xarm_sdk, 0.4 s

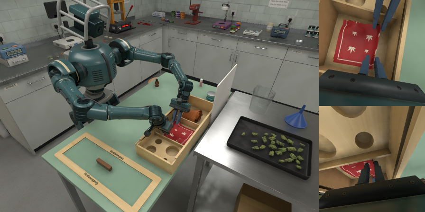R 572 -31 50, 0 46 -89, -100 0 0, 15. L 572 74 50, 0 -46 -89, -100 -1 0, 15. Base. Camera 962 -658 763, -46 66 -59, 82 57 0
right.set_servo_cartesian([572.0, -30.5, 49.9, 179.9, 27.1, -90.1])
right.set_gripper_position(113)
left.set_servo_cartesian([571.9, 74.2, 50.4, 179.8, -27.1, -89.6])
left.set_gripper_position(120)
base.move(0.0, 0.0, 0.0)

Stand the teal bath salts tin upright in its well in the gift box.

right.set_servo_cartesian([563.6, -36.2, 73.9, 179.9, 27.1, -90.1])
right.set_gripper_position(282)
left.set_servo_cartesian([562.5, 79.7, 74.9, 180.3, -27.0, -90.4])
left.set_gripper_position(281)
base.move(-0.1, -0.1, 0.0)
